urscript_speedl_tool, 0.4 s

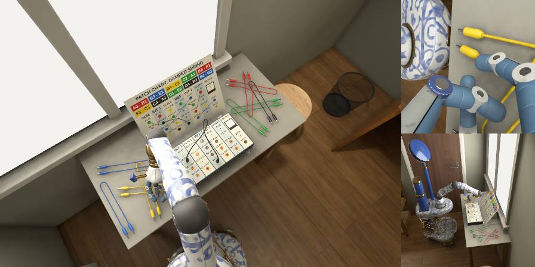R -155 954 105, -2 64 -77, 2 77 64, 26, tips 0 28 102, 15 9 146, -15 9 147. Base. Camera 995, 1 93 37, 100 -1 0

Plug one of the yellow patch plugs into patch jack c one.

speedl(in_tool([0.003, -0.019, 0.028, 0.00, 0.00, 0.00]), a=5)
rq_move(208)
set_thumb([0.000, 0.000, 0.000])
set_index([0.000, 0.000, 0.000])
set_middle([0.000, 0.000, 0.000])
set_base([0.000, 0.000, 0.000])
